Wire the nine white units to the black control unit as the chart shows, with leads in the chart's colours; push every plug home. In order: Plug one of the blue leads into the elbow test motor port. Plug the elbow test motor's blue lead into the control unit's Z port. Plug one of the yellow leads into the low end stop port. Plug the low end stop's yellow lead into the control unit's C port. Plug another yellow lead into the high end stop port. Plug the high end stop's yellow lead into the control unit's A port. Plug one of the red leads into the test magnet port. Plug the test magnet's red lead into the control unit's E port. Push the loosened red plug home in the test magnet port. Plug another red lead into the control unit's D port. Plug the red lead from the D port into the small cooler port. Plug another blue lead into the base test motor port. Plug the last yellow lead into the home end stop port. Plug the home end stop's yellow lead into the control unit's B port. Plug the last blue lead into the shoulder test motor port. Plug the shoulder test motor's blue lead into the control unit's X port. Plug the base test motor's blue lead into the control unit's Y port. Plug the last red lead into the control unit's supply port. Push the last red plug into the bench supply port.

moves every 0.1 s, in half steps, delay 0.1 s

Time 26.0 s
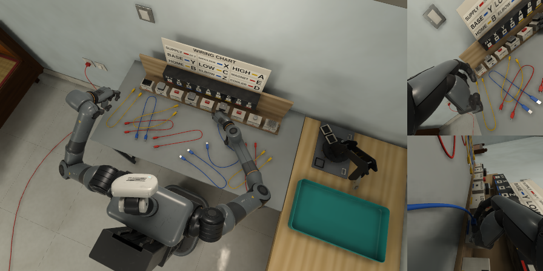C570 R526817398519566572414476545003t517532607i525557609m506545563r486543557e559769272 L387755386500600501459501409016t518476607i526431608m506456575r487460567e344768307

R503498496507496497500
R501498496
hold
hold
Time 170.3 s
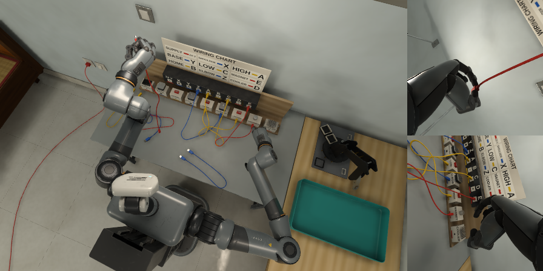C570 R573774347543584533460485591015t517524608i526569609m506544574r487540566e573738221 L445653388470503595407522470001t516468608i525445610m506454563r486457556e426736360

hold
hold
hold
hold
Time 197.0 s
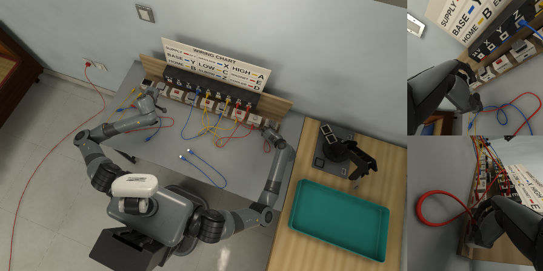C570 R596817371524568569415481549001t518533608i525556609m506545563r486543556e562773253 L433774400481598510486508401016t517476608i526431609m506456574r487460566e360761338

hold
R505496505t502515493i499486491 L489508506500496502500t500501500
R502496500t501506498i500494497 L472518507501492504500
R502498500t500499500i500501500 L447532511503486509500
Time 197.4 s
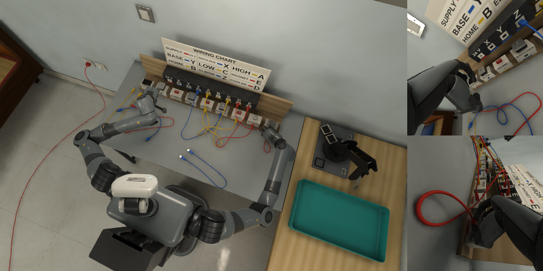C570 R596817371525568569415481549001t518533608i525556610m506545563r486543556e562773253 L431775401480597510488508401016t517476608i526431609m506456574r487460566e358761336

R500496500 L424542515504480511500
R499490496t500498500i500502500 L408550516504474515500
R497478491t500498500i500502500 L402554517503472517500
R493456481t500495500i501506500m500500501r500500501 L400556517503472517500e469486468
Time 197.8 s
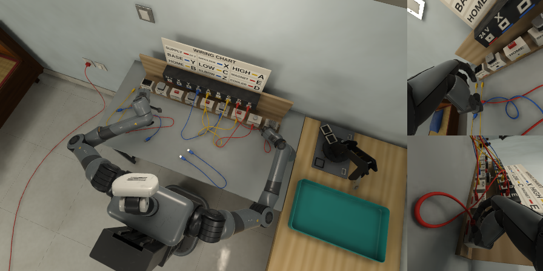C570 R595816371525567569415481549004t518531608i525557610m506545563r486543556e563773251 L414785404470595508503509400017t517477608i526431609m506456574r487460566e351760329

R487436467498504500500t500491500i501511500m500499505r500499505 L402556517503474517500e474486473
R475416455493514503500t500494499m500498507r500498507 L402554517503472519500e481492480
R462404451491524505500m500499508r500498507 L402554517501472518500
R447408454486532508500i500502499m500500506r500499505e514456417 L407550518499476516500
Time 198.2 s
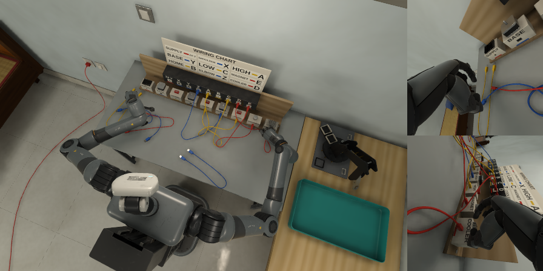C570 R592801363529570565419482555015t518524607i526568610m506544569r487541562e567765235 L392796407457590502522513403017t517477608i526431609m506456574r487460566e347758324

R436420458484538511500m500500504r500499504e492496444 L416548518500478514500
R436422462485546514500e478526466 L422548515500478512500
R440424461485550514500m500500501e478530484 L431550512500480512500
R451434465488546512500 L450554509498486510500
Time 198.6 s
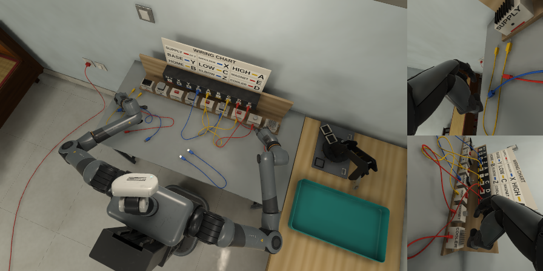C570 R579783353540579547440484579016t518523607i526569609m506543574r487540566e565767226 L374807410449586493537515408017t517477608i526431609m506456574r487460566e347760323

R466454474492534511500 L473556505
R482476487495520507500m500500501 L491544503502498502500
R495492495 L498522498
hold
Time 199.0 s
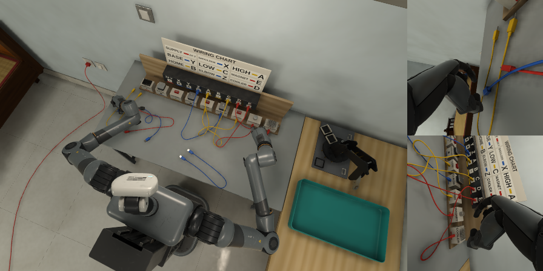C570 R572774347544583533460485590016t518523607i526569609m506544575r487540567e564768227 L368817411446584490541516410017t517477608i526431609m506456574r487460566e348763323

hold
hold
L500506502
L498514502498502500500
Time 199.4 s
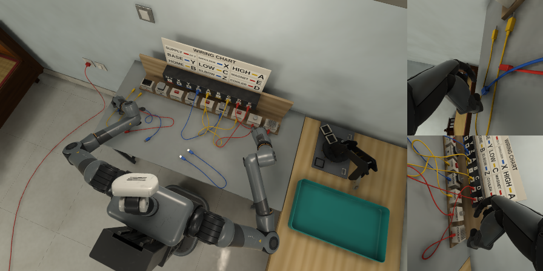C570 R573775347544584533460485590016t518523607i526569609m506544575r487540567e564768227 L368817411446584491541516410017t517477608i526431609m506456574r487460566e348763323

L498526500
L496532499498502498500t500497500i500503500
L496528501t500495500i500505500
L496520501500502500500i500505500
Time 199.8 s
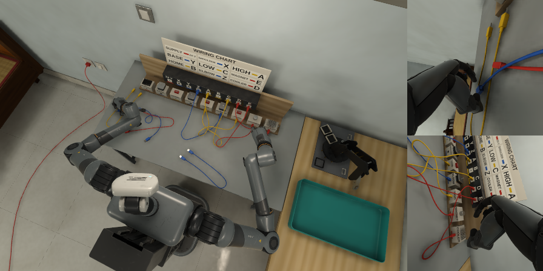C570 R573775347544584533459485590016t518523607i526569609m506544575r487540567e564768227 L367823411447584490540515409015t517475608i526433609m506456574r487460566e349765322

Li500505500
Lt500498500i500505500
Li499505500
Lt500497500i499505500
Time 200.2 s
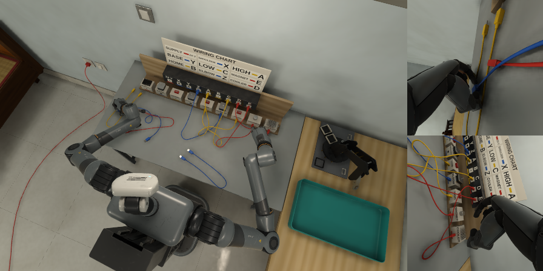C570 R573775347544584533459485590016t518523607i526569609m506544575r487540567e564768227 L367824411446584491539515409007t517471608i525439609m506456574r487460566e349765322

Lt500497500i499505500
Lt500501499i500501499
Lt501494497i500507496m500500499r500500499
Lt502487494i499512492m500500497r500500497
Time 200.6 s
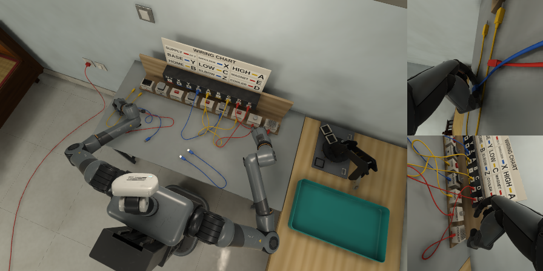C570 R573775347544584533459485590016t518523607i526569609m506544575r487540567e564768227 L367824411446584491539515409005t517471608i525443609m506456574r487460566e349765322

Lt503482492i499516490
L500490500m500500497r500500497
L500476500i499517490m500500497r500500497
L502454498500504500500t503483492i499517489m500500497e486474502
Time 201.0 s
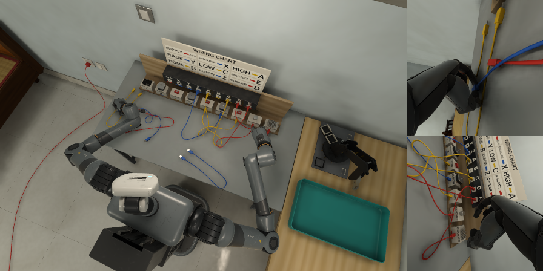C570 R573775347544584533459485590016t518523607i526569609m506544575r487540567e564768227 L367824411446584491539515409003t517469607i525443609m506456571r487460563e349765322

L508432499500508500500m500500497r500500497e479462502
L520434501500520500500
L536456500498536500500m500500497r500499497
R500498500 L549478500498550500500
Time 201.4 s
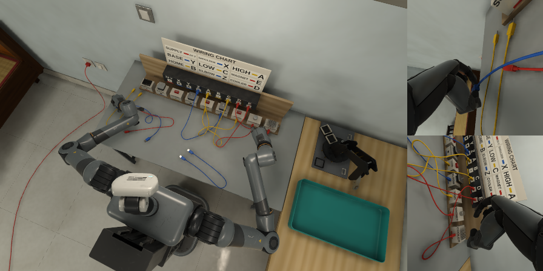C570 R573775347544584533459485590016t518523607i526569609m506544575r487540567e564768227 L370811412446584497528515405003t517469608i525444609m506456567r487460559e344756321

L555492501500558500500m500500497r500499498
L559498502500564500500
L559500502500564498500
L559500502500564498500m500499499r500499499e482454489
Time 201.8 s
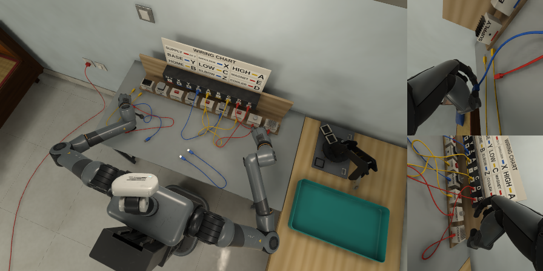C570 R573775347544584533459485590016t518523607i526569609m506544575r487540567e564768227 L382809413448583520485514402003t517469608i525444609m506456564r487458557e339749318

L559502502500566498500e485452493
L558502504500566498500
L558502504500564498500
L556500506500564498500
